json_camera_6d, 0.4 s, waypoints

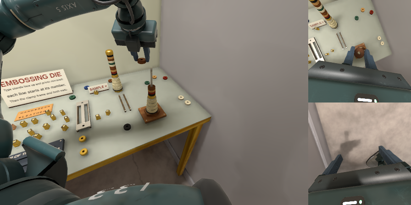R 325 895 435, -3 86 51, -83 27 -49, 110. L -42 -155 426, 7 31 95, 99 12 -12, 30. Base. Head 21 42. Camera 1276, 0 -74 -67
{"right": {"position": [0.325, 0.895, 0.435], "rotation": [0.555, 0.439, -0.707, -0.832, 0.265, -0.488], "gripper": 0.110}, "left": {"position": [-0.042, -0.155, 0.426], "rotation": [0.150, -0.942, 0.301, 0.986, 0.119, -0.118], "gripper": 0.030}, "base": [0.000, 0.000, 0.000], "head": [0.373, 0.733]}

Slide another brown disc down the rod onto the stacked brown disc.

{"right": {"position": [0.325, 0.895, 0.435], "rotation": [0.555, 0.439, -0.707, -0.832, 0.265, -0.488], "gripper": 0.110}, "left": {"position": [-0.011, -0.150, 0.440], "rotation": [0.130, -0.944, 0.302, 0.989, 0.101, -0.111], "gripper": 0.020}, "base": [0.000, 0.000, 0.000], "head": [0.372, 0.731]}
